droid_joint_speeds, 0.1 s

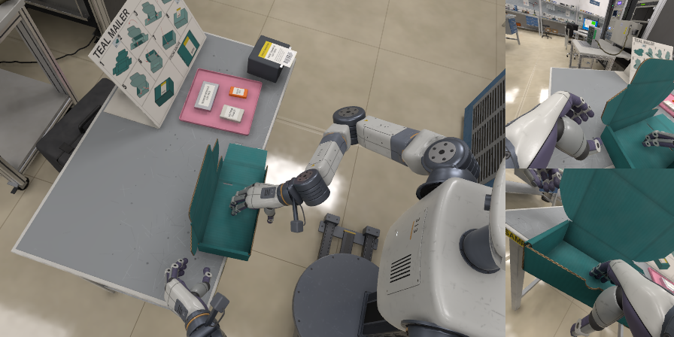R joints 43 35 -61 130 19 -88 68, 471 -57 11, 11 15 -98, 99 11 13, 93, tips 15 -6 124, 21 100 125, 4 103 125, -13 101 122, -28 101 104. L joints 29 41 -17 114 65 -65 52, 556 149 117, 2 -75 -66, -100 -1 -2, 40, tips 15 -20 124, 21 -74 125, 4 -74 125, -12 -75 122, -28 -77 109. Torso joints 586. Base. Camera 435 288 994, 7 -44 -89, -95 -30 7

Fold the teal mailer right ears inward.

[0.00, 0.00, 0.00, 0.00, 0.00, 0.00, 0.00, 0.19, 0.000, 0.000, 0.000, 0.000, 0.000, 0.000, 0.001, -0.018, -0.002, 0.000, 0.000, 0.000, 0.000, 0.000, 0.000, 0.46, -0.24, -0.18, -0.73, 0.07, 0.02, -0.36, 0.58, 0.000, 0.000, 0.000, 0.000, 0.000, 0.000, 0.000, 0.000, 0.000, 0.000, 0.000, 0.000, 0.000, 0.000, 0.000, 0.000, 0.000, 0.000, 0.00]
